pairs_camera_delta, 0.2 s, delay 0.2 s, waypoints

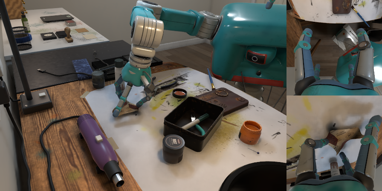R -39 13 659, -22 79 57, -89 -40 20, 44, tips 0 -28 122, 94 0 111, 0 30 123, -94 0 111. L 414 -237 582, -1 86 52, -97 -14 22, 126, tips 0 73 123, 73 0 123, 0 -73 123, -73 0 123. Camera 369, 1 -86 -52

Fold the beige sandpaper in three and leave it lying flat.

R: position x=+2 y=+5 z=+0 rotation rx=+2.3 ry=-2.7 rz=+3.6 grip=-12 thumb thumb_x=+0 thumb_y=+4 thumb_z=+0 index index_x=-2 index_y=+0 index_z=+0 middle middle_x=+0 middle_y=-9 middle_z=-2 ring ring_x=+2 ring_y=+0 ring_z=+2 | L: position x=-2 y=+1 z=+1
